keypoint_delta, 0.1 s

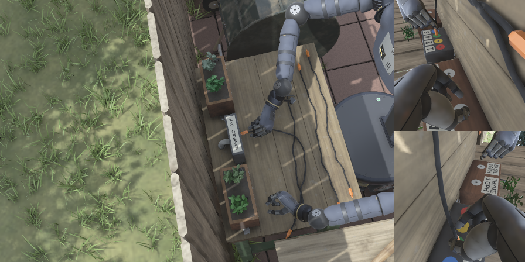R -46 1848 765, -81 58 -13, 16 0 -99, 7, tips 15 31 124, 16 63 125, 7 43 72, -10 41 64, -22 39 59. L 10 1849 443, -81 57 -14, 16 -1 -99, 7, tips 14 -31 124, 15 -63 125, 7 -44 73, -10 -41 65, -21 -39 59. Base. Camera 1894, -14 91 39, 99 15 0

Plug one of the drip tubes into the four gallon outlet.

R500500500501501495500501504t500503500i500496500m500500502r500499502l501500501 L500499500500501500500501500t500500500i500500500m500500501r500501501l500500500 B500500500
